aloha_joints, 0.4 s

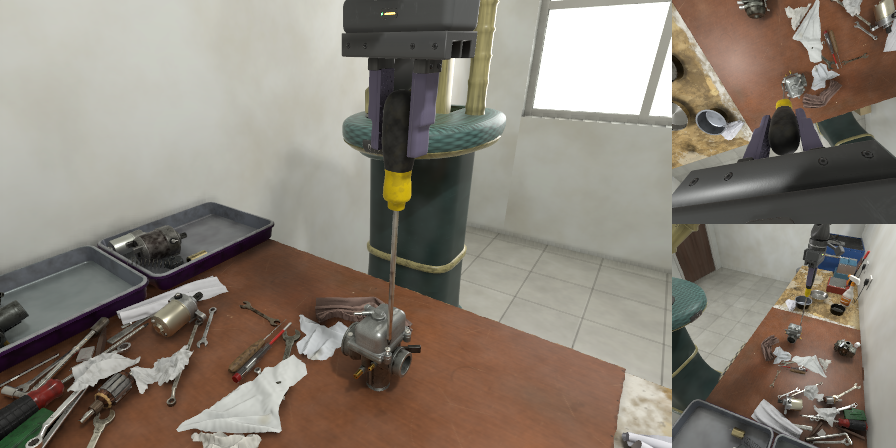R joints -33 45 -4 61 1 74 38, 585 310 353, 0 -2 -100, -14 -99 2, 33. Torso joints 724. Camera 924 500 437, -71 -57 -41, -61 79 -3
[-0.570, 0.792, -0.062, 1.072, 0.023, 1.286, 0.656, 0.30, 0.724]

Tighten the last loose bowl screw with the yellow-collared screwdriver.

[-0.477, 0.805, 0.148, 1.056, -0.138, 1.302, -0.185, 0.21, 0.724]
